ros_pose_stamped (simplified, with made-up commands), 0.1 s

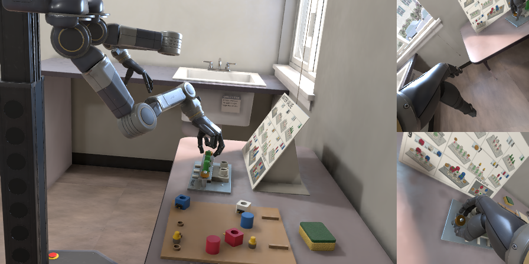R 533 44 62, -1 0 -100, 93 -38 -1, 37, tips 15 20 124, 24 72 125, 6 72 125, -10 40 66, -22 39 59. L 244 439 205, 0 0 -100, -100 0 0, 96, tips 15 12 123, 21 -106 124, 4 -106 125, -13 -107 122, -28 -104 102. Base. Camera 305 -1387 556, 12 95 -28, 99 -10 8
right_pose: {position: {x: 0.5327, y: 0.0439, z: 0.0616}, orientation: {x: -0.830, y: -0.558, z: 0.003, w: 0.004}}
right_gripper: {position: 0.0371}
right_thumb: {thumb_x: 0.0155, thumb_y: 0.0204, thumb_z: 0.1239}
right_index: {index_x: 0.0238, index_y: 0.0725, index_z: 0.1253}
right_middle: {middle_x: 0.0059, middle_y: 0.0724, middle_z: 0.1247}
right_ring: {ring_x: -0.0099, ring_y: 0.0402, ring_z: 0.0660}
right_little: {little_x: -0.0216, little_y: 0.0394, little_z: 0.0591}
left_pose: {position: {x: 0.2444, y: 0.4393, z: 0.2045}, orientation: {x: 0.707, y: -0.707, z: 0.000, w: 0.001}}
left_gripper: {position: 0.0960}
left_thumb: {thumb_x: 0.0151, thumb_y: 0.0120, thumb_z: 0.1231}
left_index: {index_x: 0.0211, index_y: -0.1057, index_z: 0.1242}
left_middle: {middle_x: 0.0040, middle_y: -0.1062, middle_z: 0.1253}
left_ring: {ring_x: -0.0125, ring_y: -0.1069, ring_z: 0.1215}
left_little: {little_x: -0.0281, little_y: -0.1044, little_z: 0.1022}
base: {forward: 0.0000, left: 0.0000, turn_left: 0.000}

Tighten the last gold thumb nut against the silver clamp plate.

right_pose: {position: {x: 0.5324, y: 0.0433, z: 0.0608}, orientation: {x: -0.683, y: -0.730, z: 0.002, w: 0.002}}
right_thumb: {thumb_x: 0.0153, thumb_y: 0.0205, thumb_z: 0.1239}
right_index: {index_x: 0.0238, index_y: 0.0726, index_z: 0.1253}
right_middle: {middle_x: 0.0059, middle_y: 0.0728, middle_z: 0.1247}
right_ring: {ring_x: -0.0099, ring_y: 0.0407, ring_z: 0.0655}
right_little: {little_x: -0.0217, little_y: 0.0396, little_z: 0.0591}
left_pose: {position: {x: 0.2444, y: 0.4385, z: 0.2050}, orientation: {x: 0.707, y: -0.707, z: -0.001, w: 0.000}}
